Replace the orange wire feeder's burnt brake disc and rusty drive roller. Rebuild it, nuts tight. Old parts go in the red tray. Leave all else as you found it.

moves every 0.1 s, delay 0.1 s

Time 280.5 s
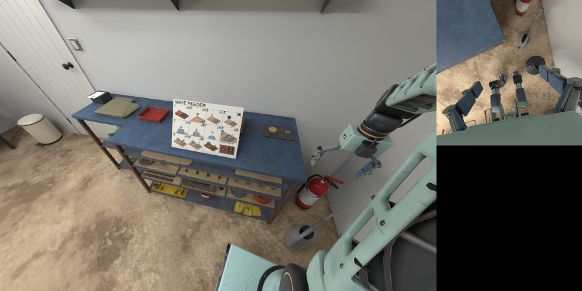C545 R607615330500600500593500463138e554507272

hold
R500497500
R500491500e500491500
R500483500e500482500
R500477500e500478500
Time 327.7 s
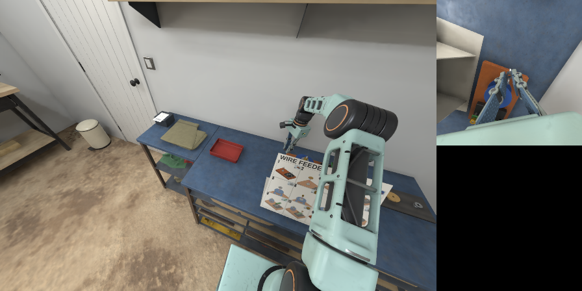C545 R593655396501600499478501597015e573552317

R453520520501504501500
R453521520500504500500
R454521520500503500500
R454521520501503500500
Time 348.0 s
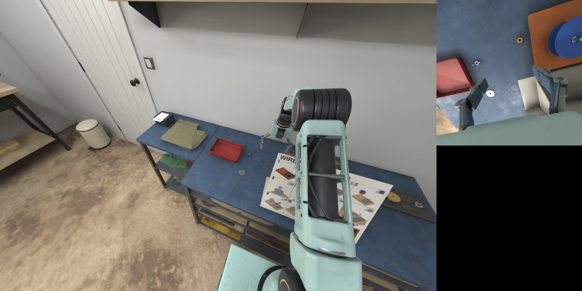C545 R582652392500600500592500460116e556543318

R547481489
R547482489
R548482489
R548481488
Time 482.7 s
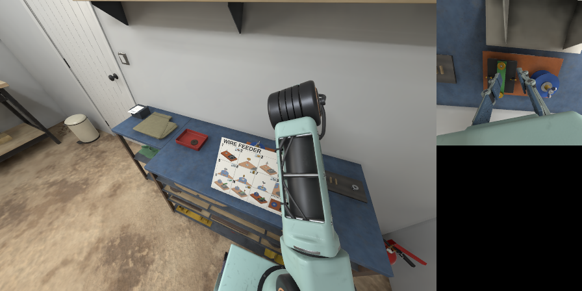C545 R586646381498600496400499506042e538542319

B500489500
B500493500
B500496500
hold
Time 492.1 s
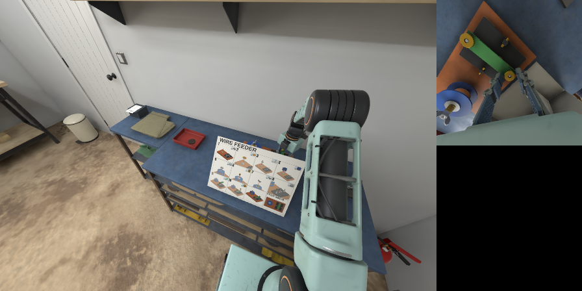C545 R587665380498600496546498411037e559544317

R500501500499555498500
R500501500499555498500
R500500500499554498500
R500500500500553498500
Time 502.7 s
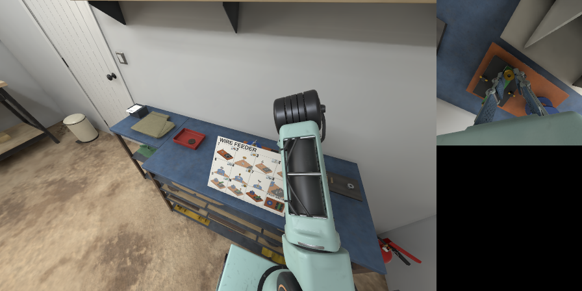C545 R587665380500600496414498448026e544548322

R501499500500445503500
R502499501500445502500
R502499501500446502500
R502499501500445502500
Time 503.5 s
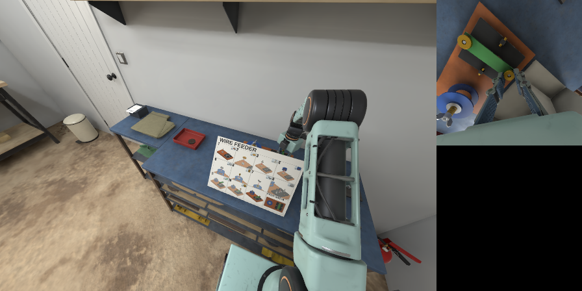C545 R586665380498600496568498427026e560543317

R502499502502446502500
R502499502502445502500
R502499503502445503500
R501499503501446503500
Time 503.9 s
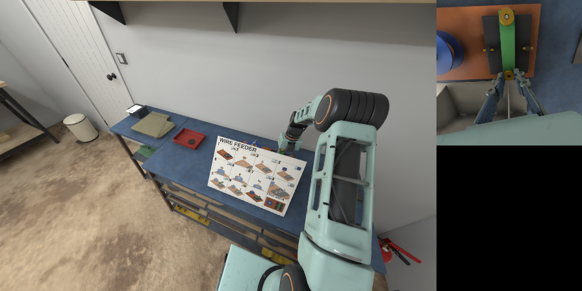C545 R586665379500600496600500492026e566543315

R501499503501445503500
R501499502501445503500
R501499502501446503500
R501499502501445503500
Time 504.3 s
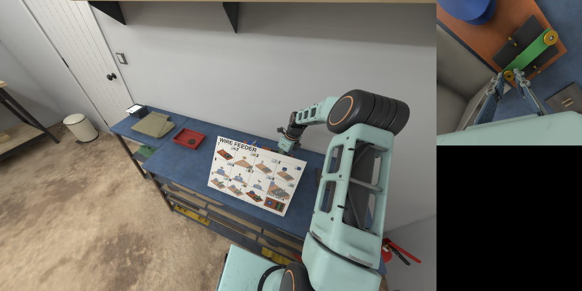C545 R587665380500600496566503575026e574544312

R501499502501446503500
R501499502501446503500
R501499501501444503500
R501499501501445502500
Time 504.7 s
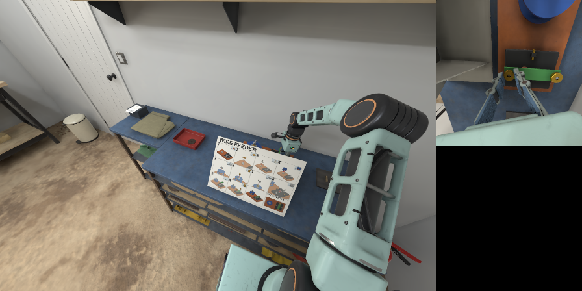C545 R587665380499600496488503599026e582546309

R501499501501446502500
R501499501501454502500
R501499500501466502500
R501499500501481501500
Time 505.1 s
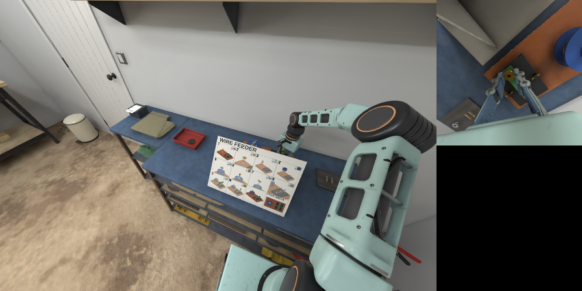C545 R586665380499600496428502569026e586548307

R501499500500492501500
hold
hold
R501499500501501500511
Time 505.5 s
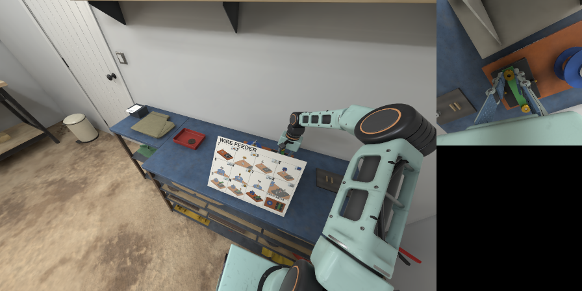C545 R586665380498600496417501555026e588549307

hold
hold
hold
R499500500500502500500
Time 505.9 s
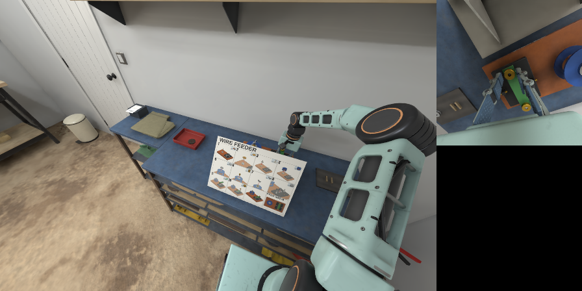C545 R587664380499600497417501556037e588549307

R500500500499514500500
R500500500499529499500
R500500500499543499500
R499500500499550498500
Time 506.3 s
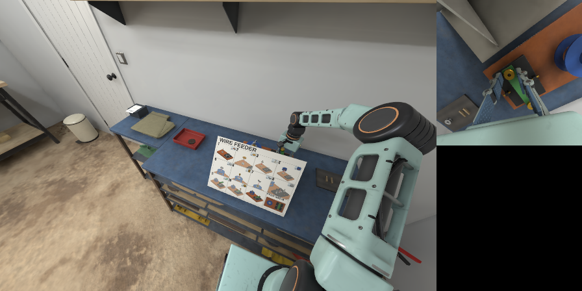C545 R587664380498600496432502573037e586548307

R500500500499554498500
R500500500500555498500
R500500500500555498500
R499500500499554498500
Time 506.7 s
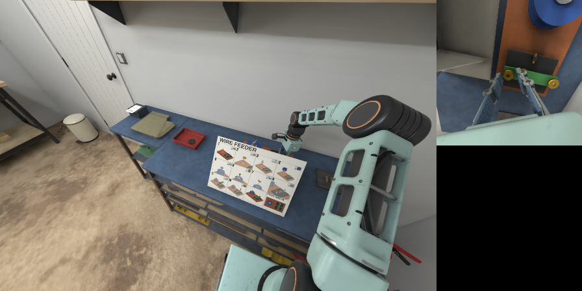C545 R587664380499600497505503600037e580545310

R500500500499555499500
R500500500499556499500
R500500500499555498500
R499500500499553498500
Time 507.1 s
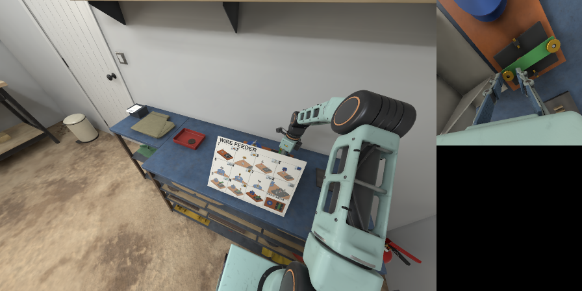C545 R587664380498600497577504563037e573544312

R500500500499547499500
R500500500500535499500
R500500500500520499500
hold
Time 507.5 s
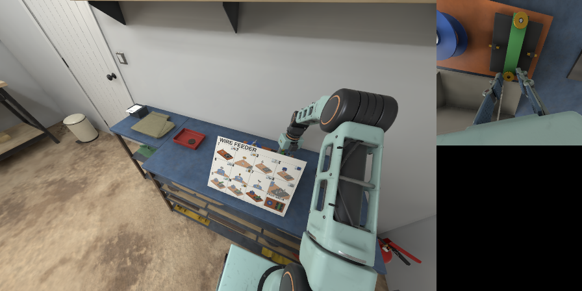C545 R586664380498600497600501496037e566543314

R500500500500501500500
hold
hold
R500500500499499500463
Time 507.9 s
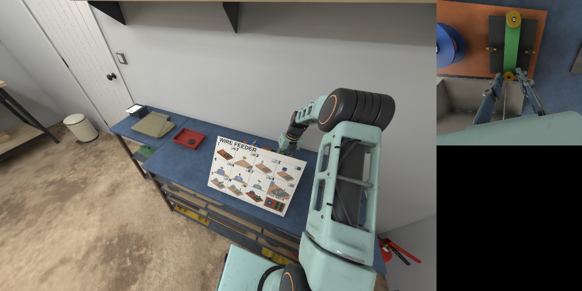C545 R587664380499600497600501493037e566543314

hold
R500500500500500500500
hold
hold
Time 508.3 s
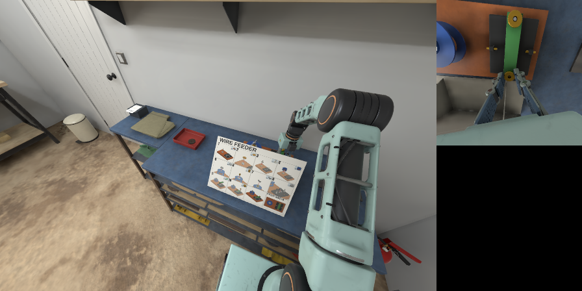C545 R587664380499600496600501493026e566543314

hold
R501500500500498500500
R501500500501485500500
R501500500501471501500
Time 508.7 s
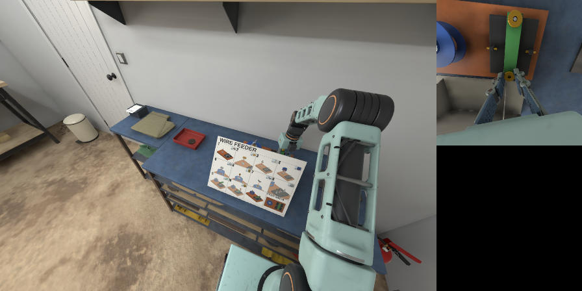C545 R587664380499600496600501497026e567543314

R501500500501458501500
R501500500501450502500
R502500500500446503500
R502500500500444502500
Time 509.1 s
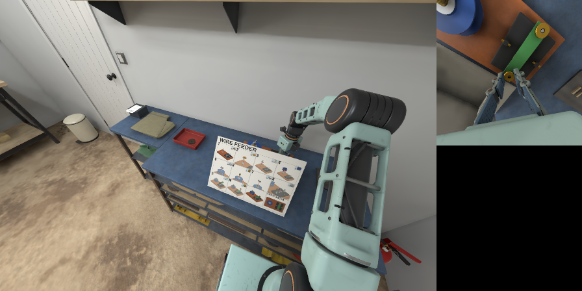C545 R586664380499600497586502551026e571543313

R502500500501444502500
R503500500501445503500
R503500501500445502500
R503500501500445502500
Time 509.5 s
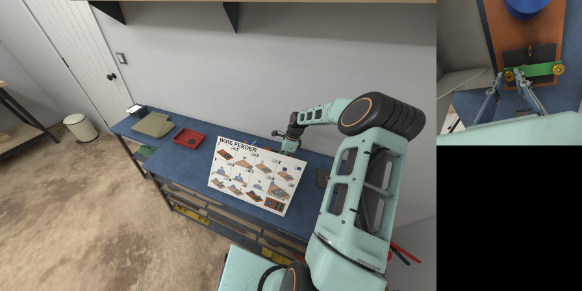C545 R586664380499600497519503598026e579545310

R503500501501445502500
R503500501501446502500
R503500502501454501500
R503500502501463501500
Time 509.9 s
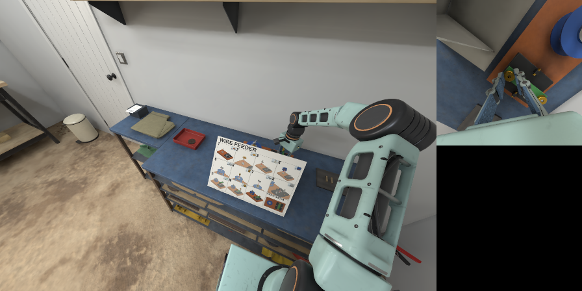C545 R586664380498600496441503581026e585548308

R503500502502479501500
hold
R503500502501499500500
hold
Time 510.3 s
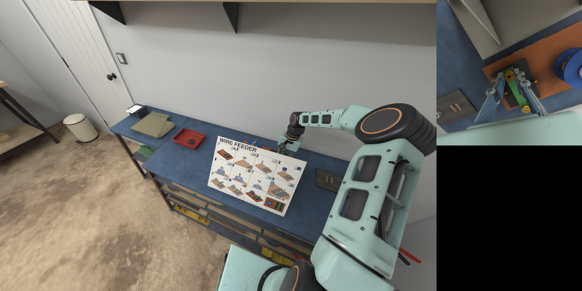C545 R586664380498600496417501556026e588549307

hold
R503499502501500500511
hold
hold
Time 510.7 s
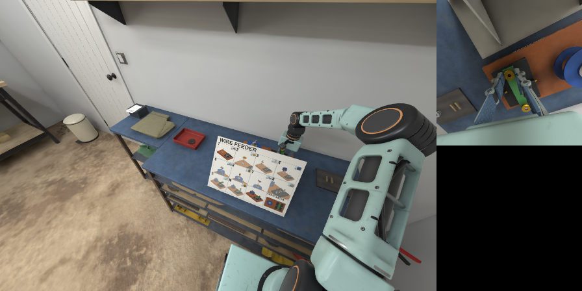C545 R587664380498600496417501555037e588549307

hold
R499501500500502500500
R499500500500509499500
R499500500500519499500
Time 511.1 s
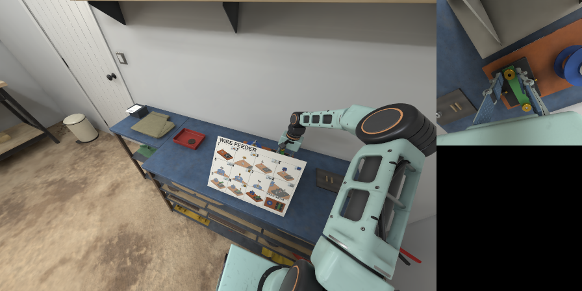C545 R587664380498600497418501558037e588549307

R499500500499535499500
R500501500499548499500
R500500500499554498500
R500499500499554498500
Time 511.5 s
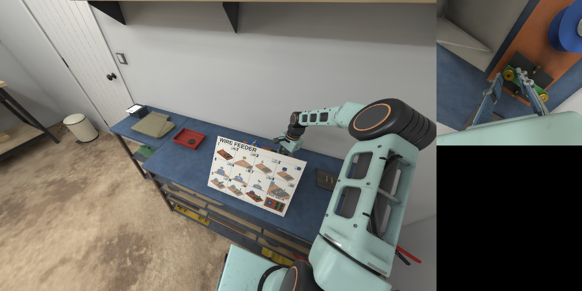C545 R587664380498600496464503593037e584547308

R500499500500555498500
R500500500499555498500
R500500500499554499500
R500501500499555499500
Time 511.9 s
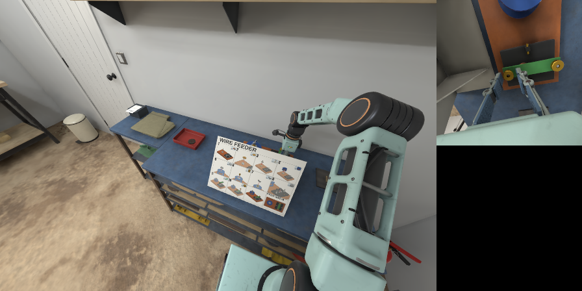C545 R587664380498600496554504584037e576544311

R500500500499555498500
R499500500499555498500
R499500500499554498500
R500500500499555498500
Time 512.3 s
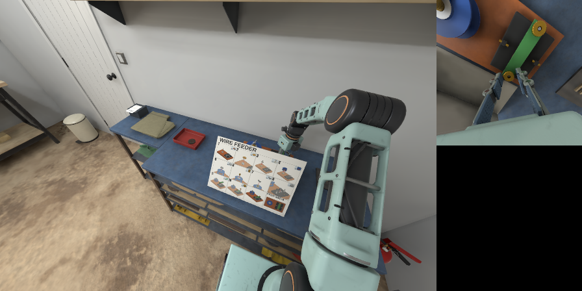C545 R587664380498600496599502516037e568543314

R500500501500554498500
R500500500499554498500
R500500500499555499500
R500500500499555498500
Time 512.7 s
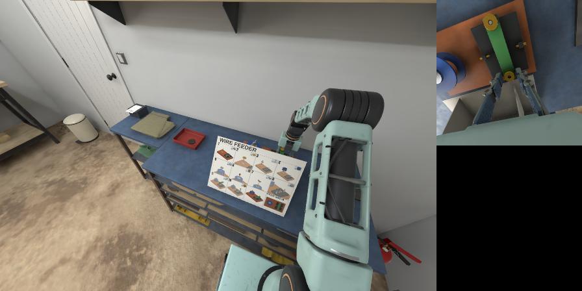C545 R587664380498600496578499438037e561543316

R500500500499555498500
R499500500499554498500
R500500500499555498500
R500500500500554498500
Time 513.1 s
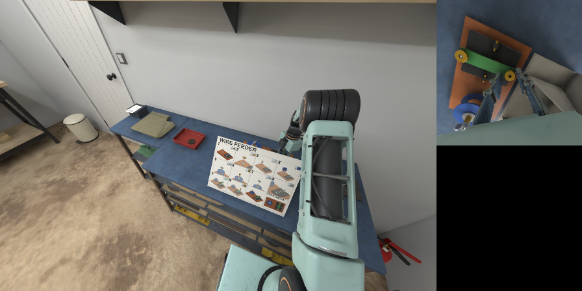C545 R587664380499600496506496400037e554544319

R500501500500554498500
R500501500499555498500
R499500500499554499500
R500500499499554498500
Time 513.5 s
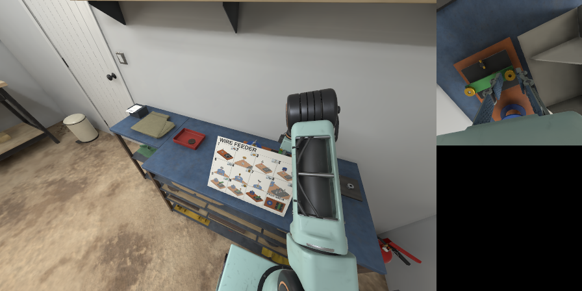C545 R587664380498600496431496428037e548546321

R500500499499555498500
R499500500499551498500
R500500500499540499500
R500501500500527499500
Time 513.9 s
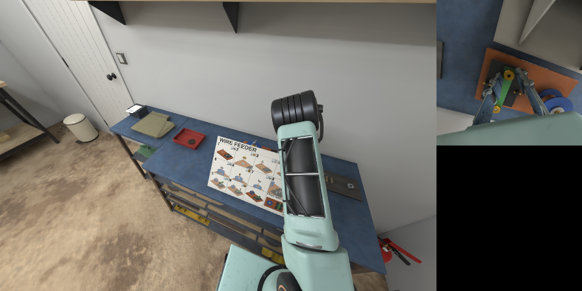C545 R587664380498600496400498495037e542549323

R500500500500513499500
R500500500
R500500500500500500500
hold
R500500500500500500463
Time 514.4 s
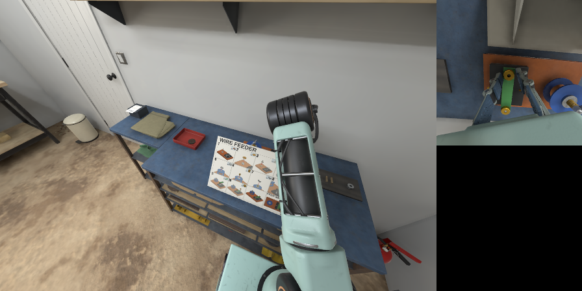C545 R587664380499600496400499507037e541550323

hold
hold
hold
hold
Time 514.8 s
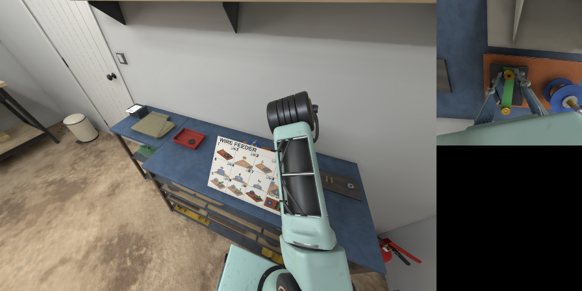C545 R587664380499600496400499507026e541550323

hold
R500500500500498500500
R500500500500491500500
R500500500500481501500
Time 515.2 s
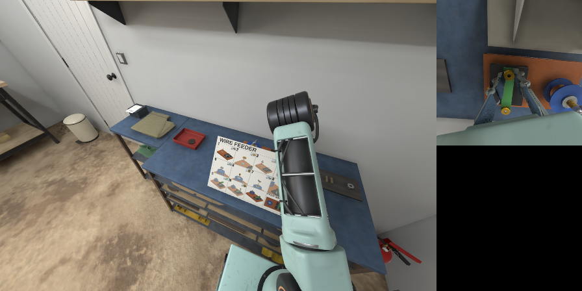C545 R587664380499600496400499504026e541549323

R500500500501465502500
R500500500501452502500
R500500500501446502500
R501499500500446503500e515495496
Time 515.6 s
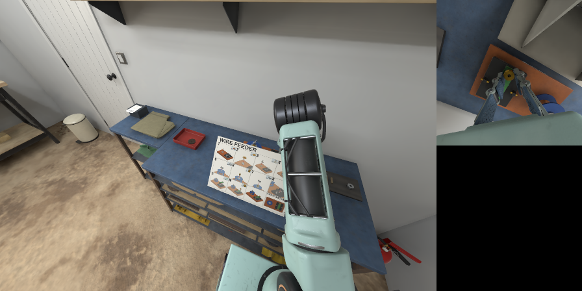C545 R586664380500600497415498448026e546546321

R501499500500446503500
R501499501500446503500
R502499501500446503500
R502499501500446503500
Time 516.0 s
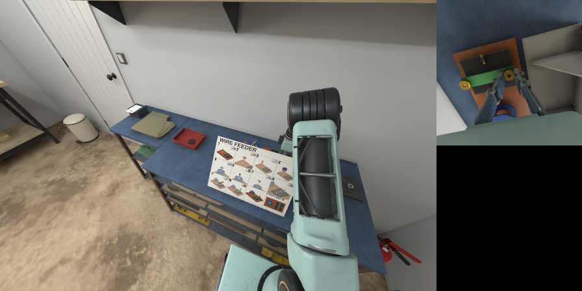C545 R586664380500600497472497404026e550545320

R502499501501445502500
R502499502501446502500
R502499502501446502500
R502499502501445502500
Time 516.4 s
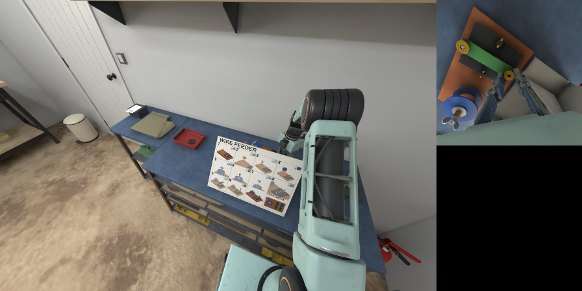C545 R586664380499600496551497414026e558543318

R502499502502446502500
R502499502502445502500
R502499502502445503500
R501499502501446503500
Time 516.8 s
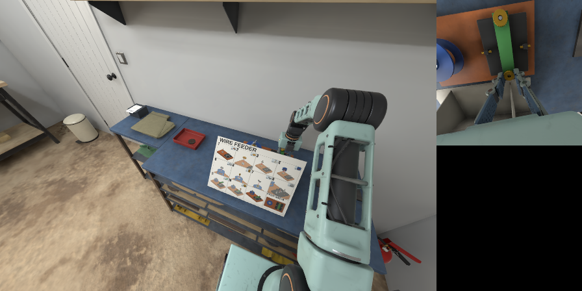C545 R586664380500600496598500481026e565543315

R501499502501446503500
R501499502501445503500
R501499502501446503500
R501499502501445503500
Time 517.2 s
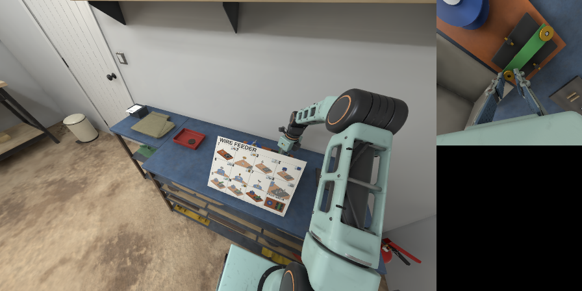C545 R587664380500600496580503560026e572543313

R501498502501446503500
R501498502501445503500
R501498501501446503500
R501498501501446502500
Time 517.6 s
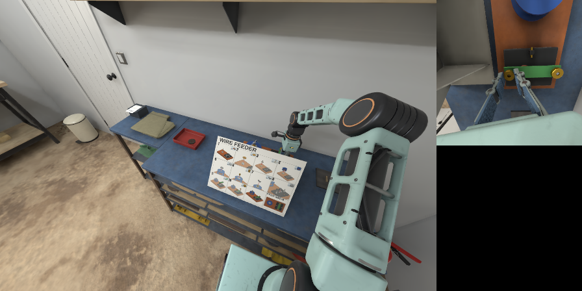C545 R586664380499600496509504600026e579545310

R501498501501446502500
R501498501501448502500
R501499500501459502500
R501500500501473501500
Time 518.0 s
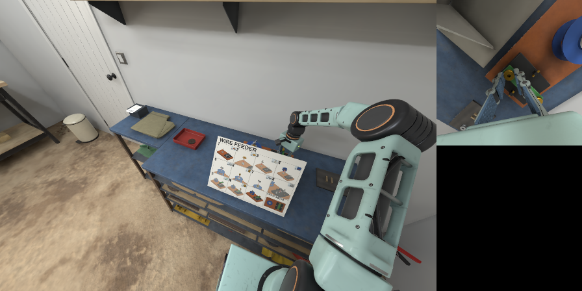C545 R587664380499600497428501569026e587548307

R501501500500487500500
R501501500500496500500
hold
hold
